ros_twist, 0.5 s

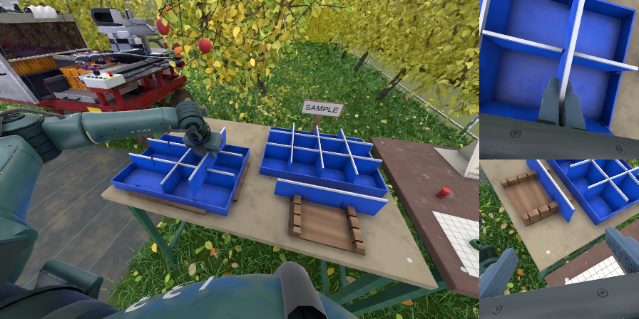R 338 -418 245, 50 58 -65, 87 -37 33, 110. L 534 245 103, 42 0 -91, 0 -100 0, 4. Base. Camera 111 23 482, 73 20 -65, 27 -96 0

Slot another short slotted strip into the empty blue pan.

right_twist: {linear: {x: 0.000, y: 0.000, z: 0.000}, angular: {x: 0.00, y: 0.00, z: 0.00}}
right_gripper: {position: 0.110}
left_twist: {linear: {x: -0.001, y: 0.001, z: -0.065}, angular: {x: 0.00, y: 0.00, z: 0.00}}
left_gripper: {position: 0.000}
cmd_vel: {linear: {x: 0.000, y: 0.000}, angular: {z: 0.000}}
